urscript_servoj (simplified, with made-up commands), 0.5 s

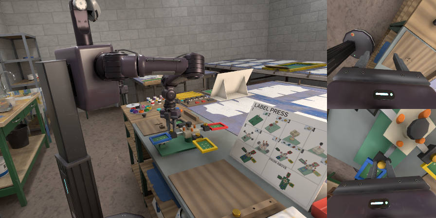R joints 84 41 -107 110 -72 -11 -40, 402 -151 109, 0 0 -100, 30 -95 0, 24. L joints 123 70 -131 130 -76 2 59, 356 288 212, 0 0 -100, 100 5 0, 70. Torso joints 812. Base. Camera -350 -961 575, 63 72 -29, 73 -67 -9
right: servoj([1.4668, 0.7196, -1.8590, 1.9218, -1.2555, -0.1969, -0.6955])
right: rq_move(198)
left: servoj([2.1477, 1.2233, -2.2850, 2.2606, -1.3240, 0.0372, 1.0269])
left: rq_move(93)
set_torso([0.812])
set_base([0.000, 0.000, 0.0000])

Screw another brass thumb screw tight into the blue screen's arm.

right: servoj([1.4518, 0.7207, -1.8447, 1.9155, -1.2637, -0.2018, 0.4795])
right: rq_move(224)
left: servoj([2.1440, 1.2228, -2.2872, 2.2596, -1.3200, 0.0327, 1.0261])
left: rq_move(92)
set_torso([0.814])
set_base([0.000, 0.000, 0.0003])
